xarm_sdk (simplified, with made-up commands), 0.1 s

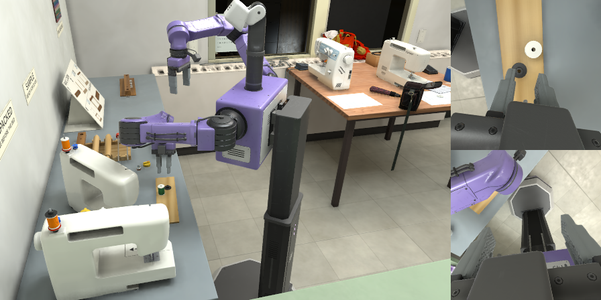R 359 1 446, 0 0 -100, 0 -100 0, 94. L 395 107 97, -14 31 -94, 94 34 -2, 30. Base. Camera -374 1258 973, 34 -80 -49, -92 -40 2
right.set_servo_cartesian([359.2, 0.9, 445.5, 180.0, 0.0, 0.0])
right.set_gripper_position(850)
left.set_servo_cartesian([395.3, 107.3, 97.1, -178.6, -19.9, 109.5])
left.set_gripper_position(268)
base.move(0.0, 0.0, 0.0)

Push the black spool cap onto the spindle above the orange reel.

right.set_servo_cartesian([359.1, 1.2, 445.5, 180.0, 0.0, 0.0])
left.set_servo_cartesian([386.0, 102.1, 67.9, -179.7, -19.1, 113.1])
base.move(-0.2, 0.0, 0.0)
